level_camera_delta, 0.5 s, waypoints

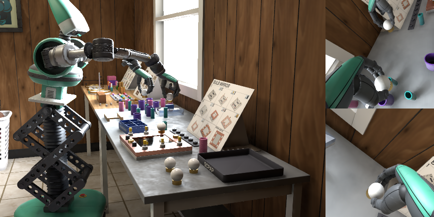R 37 295 1905, -1 100 1, 96 0 29, 31, tips 16 23 124, 24 70 125, 7 68 124, -10 43 56, -22 42 51. L -108 297 2095, 1 100 0, -92 1 39, 32, tips 16 -22 124, 24 -68 125, 6 -69 125, -10 -42 56, -22 -42 51. Base. Camera 1222, 0 19 98, 100 1 0

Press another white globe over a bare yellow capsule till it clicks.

R501500501500500500485t503527492i498484495m500489496r500500500l501499500 L500500501500500500485t502472491i498514496m499515494r500500500l500500500 B501477500
